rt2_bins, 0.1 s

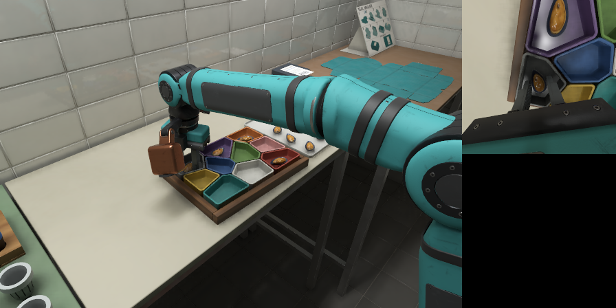R 757 113 33, 0 0 -100, -83 -56 0, 31. Camera 146 433 539, 66 -50 -57, -60 -80 0

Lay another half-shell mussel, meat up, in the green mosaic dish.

0 128 128 137 128 128 128 184
